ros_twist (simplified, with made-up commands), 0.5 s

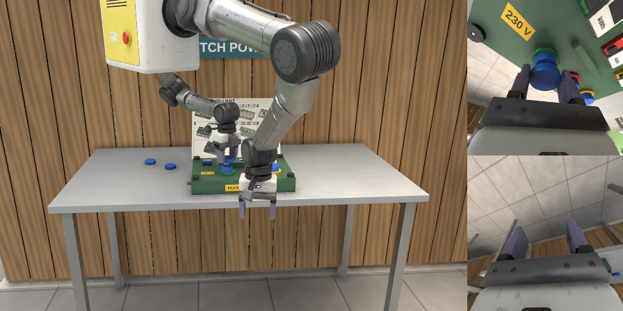R 93 -410 133, 0 0 -100, -73 68 0, 67. L 287 4 130, 0 0 -100, 100 4 0, 49. Base. Camera -502 -1114 614, 56 76 -33, 81 -59 0

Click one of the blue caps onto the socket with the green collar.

right_twist: {linear: {x: 0.000, y: 0.000, z: 0.000}, angular: {x: 0.00, y: 0.00, z: 0.00}}
right_gripper: {position: 0.067}
left_twist: {linear: {x: -0.001, y: 0.004, z: -0.039}, angular: {x: 0.00, y: 0.00, z: 0.00}}
left_gripper: {position: 0.039}
cmd_vel: {linear: {x: 0.000, y: 0.000}, angular: {z: 0.000}}
